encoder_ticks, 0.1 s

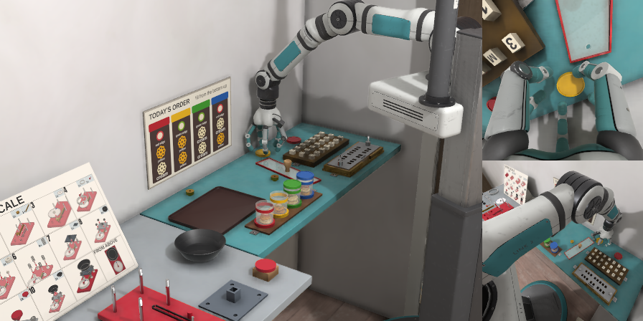R joints -15 81 54 0 45 -15, 709 181 33, 0 0 -100, 87 50 0, 75, tips 0 -39 146, 38 -13 146, 34 47 147, -24 32 147, -38 -13 147. Torso joints 835. Base. Camera -1205 1468 971, 78 -48 -40, -53 -85 -1
1872,2965,2660,2050,2565,1881,75,0,-39,146,38,-13,146,34,47,147,-24,32,147,-38,-13,147,835,0,0,2048

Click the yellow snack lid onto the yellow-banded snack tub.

1872,2986,2644,2050,2559,1881,75,0,-39,146,37,-13,146,34,47,146,-24,32,147,-38,-13,146,835,0,0,2048
